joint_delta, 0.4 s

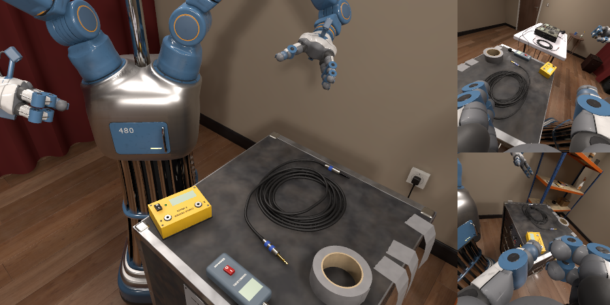R joints 15 33 8 99 44 73 -56, 462 -75 297, -12 92 -37, 92 24 30, 6, tips 0 -1 114, 15 27 95, -15 28 95. L joints 80 13 -5 111 55 86 -38, 240 487 274, 78 -49 -38, -39 -86 32, 115, tips 0 72 116, 15 -71 117, -15 -71 117. Torso joints 311. Camera 1083 259 656, -79 2 -62, 3 100 0

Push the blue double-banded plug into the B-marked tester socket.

R501498503499499501504500t500500500i500500500m500499500 L500496500500499502504500 T457
